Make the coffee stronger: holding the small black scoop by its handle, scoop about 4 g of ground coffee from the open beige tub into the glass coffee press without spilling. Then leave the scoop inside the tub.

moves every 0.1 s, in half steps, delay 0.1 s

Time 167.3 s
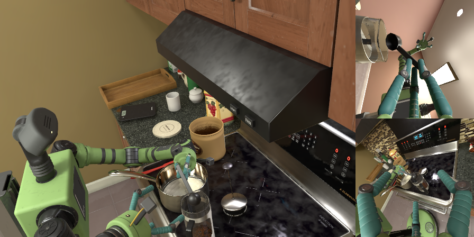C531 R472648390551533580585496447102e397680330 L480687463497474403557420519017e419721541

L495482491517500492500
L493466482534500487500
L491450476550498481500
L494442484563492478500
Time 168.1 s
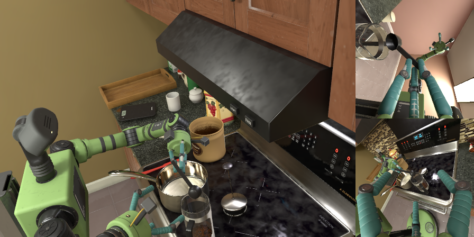C531 R472648390551533580585497447102e397680330 L479676460504517402543411486017e424697550

L540516647538424478500
L542524661534418478500
L543528664534420478500
L540528660539428487500
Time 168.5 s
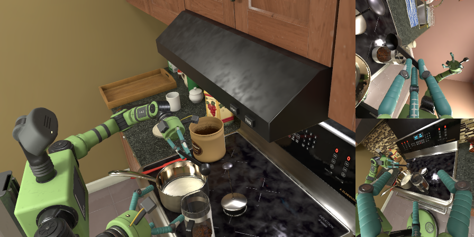C531 R472648390551533580585496447102e397680330 L486678485549539422539410480017e406684570

L540528656545440496500
L538526651555456514500
L536528645564472528500
L534526640570484544500
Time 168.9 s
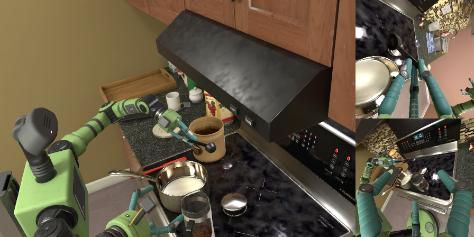C531 R472648390551533580585496447102e397680330 L492682510570554453546416471017e400676573

L530528634574492555500
L527524630576496560500
L524524629575496562500
L523522626571498558500
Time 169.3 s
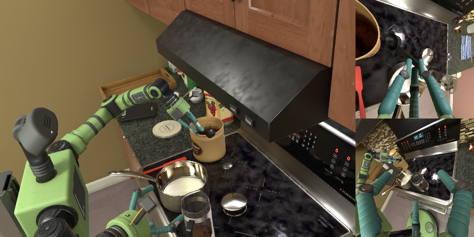C531 R472648390551533579585496447102e397680330 L497686529555581480565444449017e407668567

L520524618561498554500
L514528602544498544500
L509534583523498532500
L503542563497498516500
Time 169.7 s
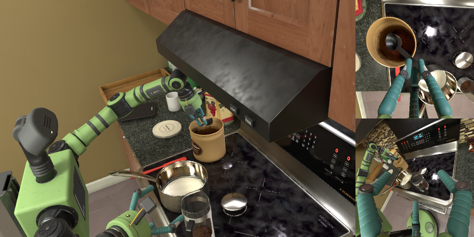C531 R472648390551533579585496447102e397680330 L501691551526596514577489438017e422660548

L502552545474498504500
L499568532460498495500
L500580524456496491500
L501592518459494493500
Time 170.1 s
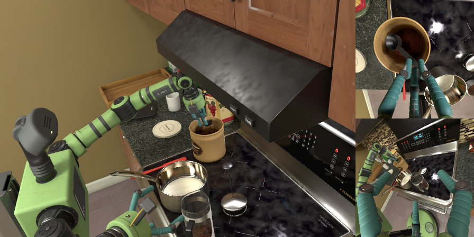C531 R472648390551533580585496447102e397680330 L501700558522597503579484440017e422666551

L504594511464494493500
L505588504471494496500
L506578501477496497500
L505560498485496500500
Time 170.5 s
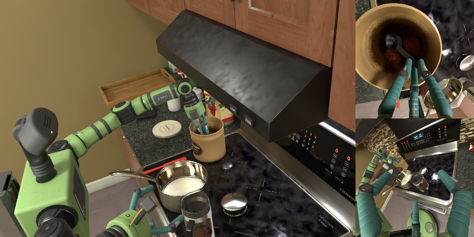C531 R472648390551533580585496447102e397680330 L502713560525596486580471447017e420673556

L505546498491496500500
L503532497
L502522496497498501500
hold
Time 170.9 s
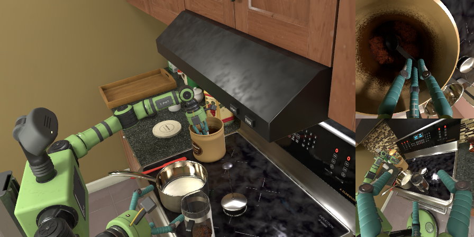C531 R472648390551533580585496447102e397680330 L502721560526594480581467451017e420678556

hold
hold
hold
L502502501498500499512
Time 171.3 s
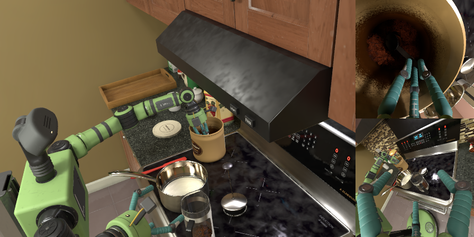C531 R472648390551533580585496447102e397680330 L502723560526594479581467451017e420679556

hold
hold
hold
hold
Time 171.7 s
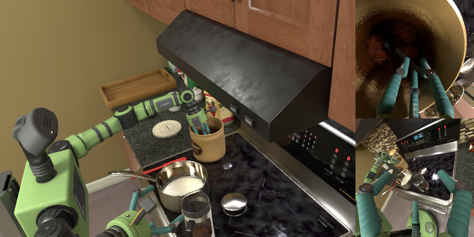C531 R472648390551533580585496447102e397680330 L503723560526594479581467451029e420679556

hold
hold
L497494501
L497486503
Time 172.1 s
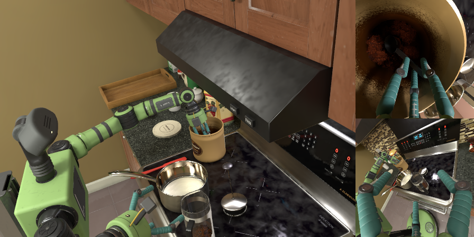C531 R472648390551533580585496447102e397680330 L503723560526594479581466451029e420679556

L490468507
L487450510
L478428514
L471412516501500498500
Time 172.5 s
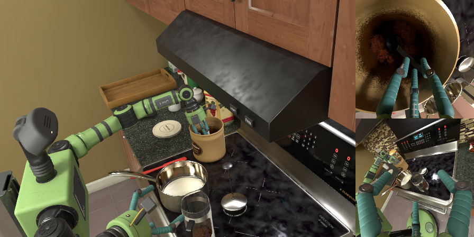C531 R472648390551533580585496447102e397680330 L501718561526594479581466452029e419676557

L458400512503500493500
L446398504506502487533
L434408497509500480500
L427420487509500475500
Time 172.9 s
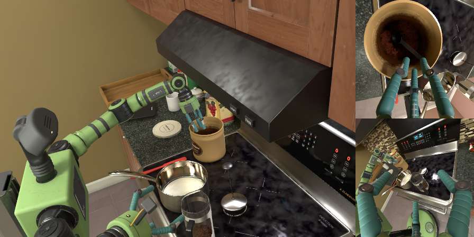C531 R473648390551533580585497447102e397680330 L495702562531593481579464451039e410671566

L431442482509500475500
L447460481506500481500
L467478485503502488500
L484490491
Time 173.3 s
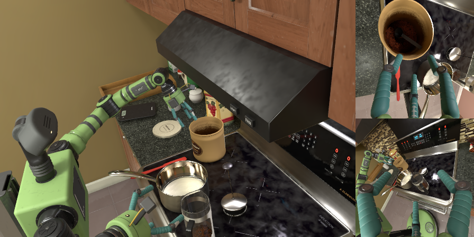C531 R472648390551533580585496447102e397680330 L485693560542590485574457449062e398671574

hold
L498500499500500500500
hold
hold
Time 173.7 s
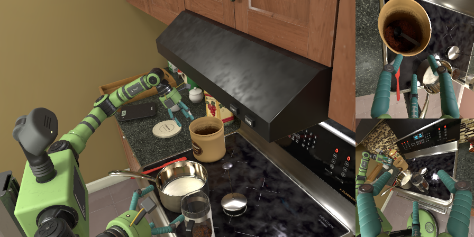C531 R472648390551533580585496447102e397680330 L483692559544589485573455448062e395671575

hold
hold
hold
hold
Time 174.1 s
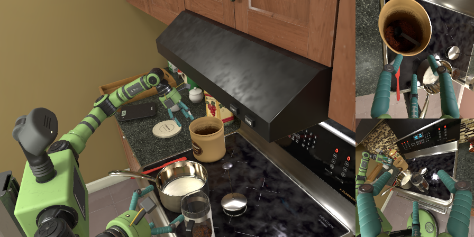C531 R472648390551533580585496447102e397680330 L483692559544589486573456448062e395671575

hold
hold
hold
hold
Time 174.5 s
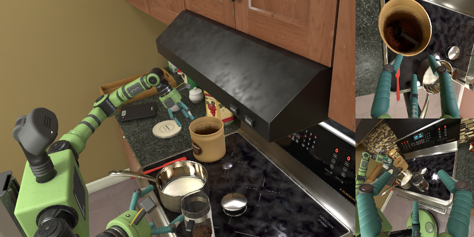C531 R472648390551533580585496447102e397680330 L483692559544589486573456448062e395671575

done
